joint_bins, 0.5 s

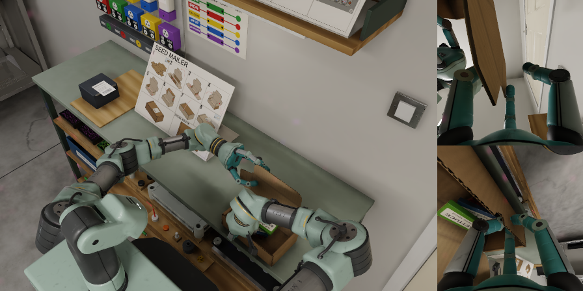R joints 96 12 -114 108 -122 64 145, 456 45 42, 17 23 -96, -50 86 12, 0, tips 0 -6 145, 8 5 146, -5 2 145. L joints 61 36 -66 65 -42 76 -5, 590 81 173, 2 -100 1, 93 2 -37, 49, tips 0 33 147, 28 -16 146, -28 -16 146. Torso joints 329. Base. Camera -70 -348 1106, 51 46 -72, 67 -74 0

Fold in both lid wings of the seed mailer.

128 128 128 128 128 128 128 72 128 128 128 128 128 128 128 128 128 118 136 141 151 123 107 97 84 128 125 127 125 130 127 132 130 127 128 128 128 128
